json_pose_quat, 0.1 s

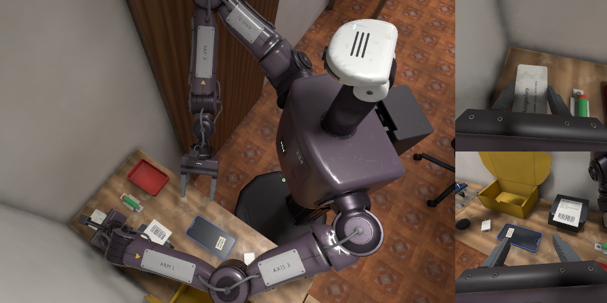R 405 -2 155, 29 76 -58, 93 -36 0, 78. L 736 -10 45, 47 -42 -78, -66 -75 0, 57. Base. Camera 370 245 1024, -9 -39 -92, -97 23 0
{"right": {"position": [0.405, -0.002, 0.155], "rotation": [0.258, -0.732, -0.504, -0.378], "gripper": 0.078}, "left": {"position": [0.736, -0.010, 0.045], "rotation": [0.119, 0.882, -0.335, 0.311], "gripper": 0.057}, "base": [0.000, 0.000, 0.000]}

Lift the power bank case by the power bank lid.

{"left": {"position": [0.712, -0.010, 0.072], "rotation": [0.156, 0.859, -0.369, 0.319], "gripper": 0.047}}
